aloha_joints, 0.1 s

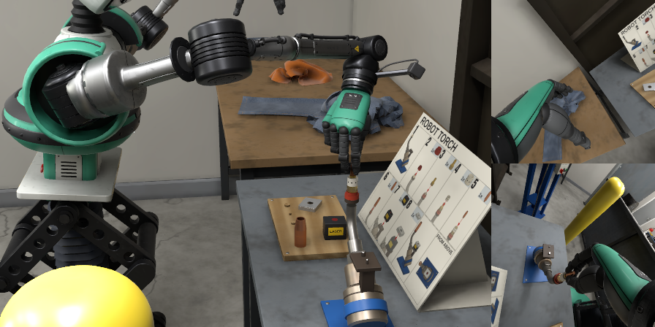R joints 119 27 -121 70 100 -114 152, 537 -271 285, -1 0 -100, -50 -87 1, 0, tips 15 38 124, 24 54 125, 6 53 125, -10 43 56, -22 42 51. L joints 66 74 -13 107 79 -105 20, 434 401 463, 0 0 -100, -100 0 0, 96, tips 15 12 123, 21 -106 124, 4 -106 125, -13 -107 122, -28 -104 102. Torso joints 269. Base. Camera 242 -1446 777, 7 92 -38, 100 -9 -2
[1.147, 1.289, -0.221, 1.864, 1.375, -1.826, 0.356, 1.00, 0.015, 0.012, 0.123, 0.021, -0.106, 0.124, 0.004, -0.106, 0.125, -0.013, -0.107, 0.122, -0.028, -0.104, 0.102, 2.078, 0.478, -2.108, 1.213, 1.744, -1.990, 2.653, 0.01, 0.015, 0.038, 0.124, 0.024, 0.054, 0.125, 0.006, 0.053, 0.125, -0.010, 0.043, 0.056, -0.022, 0.042, 0.051, 0.269, 0.000, 0.000, 0.000]

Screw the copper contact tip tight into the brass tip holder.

[1.147, 1.290, -0.220, 1.865, 1.376, -1.826, 0.358, 1.00, 0.015, 0.012, 0.123, 0.021, -0.106, 0.124, 0.004, -0.106, 0.125, -0.013, -0.107, 0.122, -0.028, -0.104, 0.102, 2.084, 0.488, -2.109, 1.232, 1.737, -1.986, 2.644, 0.00, 0.015, 0.039, 0.124, 0.024, 0.053, 0.125, 0.006, 0.053, 0.124, -0.011, 0.042, 0.057, -0.022, 0.042, 0.052, 0.269, 0.000, 0.000, 0.000]
